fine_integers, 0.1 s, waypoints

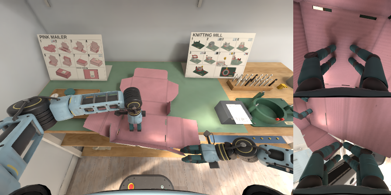R 243 -177 811, 5 76 -64, -4 -64 -77, 7, tips 18 -13 133, 19 10 131, -19 10 131, -19 -11 131. L 394 53 817, 1 0 -100, 100 0 1, 31, tips 19 26 131, 19 -22 130, -19 -24 130, -19 25 131. Base. Head 0 51. Camera 125 -2 1372, 63 0 -78, 0 -100 0
24275,-17661,81129,-22674,696,-397,683,1834,-1339,13253,1857,964,13121,-1857,956,13106,-1857,-1090,13138,39397,5280,81682,22139,22186,145,3108,1868,2563,13065,1857,-2166,12995,-1857,-2381,12987,-1857,2473,13051,0,0,0,14,8890

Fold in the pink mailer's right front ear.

24402,-17683,81124,-22685,702,-365,508,1853,-1103,13150,1857,973,13117,-1857,971,13059,-1857,-1081,13165,39397,5280,81482,22204,22207,-78,5681,1868,3563,13165,1857,-3866,13195,-1857,-3446,13241,-1857,3473,13251,-18,-19,-2,18,8890
